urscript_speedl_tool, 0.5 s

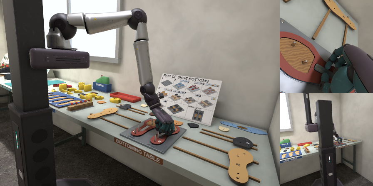R 142 364 700, -3 100 -4, 79 0 -61, 4, tips 18 33 107, 19 58 109, 7 44 64, -10 42 57, -21 41 52. Base. Camera 378, 2 23 97, 100 -7 0

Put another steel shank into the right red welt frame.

speedl(in_tool([0.000, 0.000, -0.014, 0.00, 0.00, 0.00]), a=5)
rq_move(215)
set_thumb([-0.002, -0.021, 0.003])
set_index([-0.003, 0.028, 0.002])
set_middle([0.000, -0.002, 0.009])
set_ring([0.000, 0.000, 0.006])
set_little([0.000, 0.002, 0.005])
set_base([0.000, 0.000, 0.000])
